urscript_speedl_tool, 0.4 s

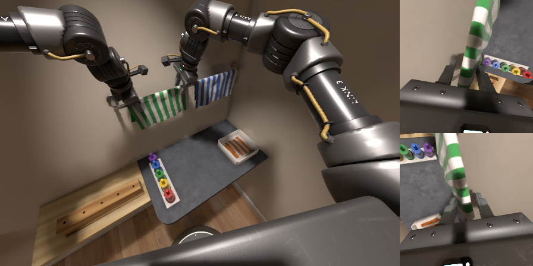R -91 320 554, -36 90 25, -49 -41 77, 42. L -259 338 455, -5 91 40, 49 37 -79, 46. Base. Head -11 49. Camera 773, 0 75 66, 100 0 0

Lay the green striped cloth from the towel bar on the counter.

speedl(in_tool([0.000, 0.000, 0.000, 0.00, 0.00, 0.00]), a=5) # right
rq_move(157) # right
speedl(in_tool([0.000, -0.007, 0.000, 0.01, 0.01, 0.00]), a=5) # left
rq_move(187) # left
set_base([0.000, 0.000, 0.000])
set_head([0.00, 0.00])
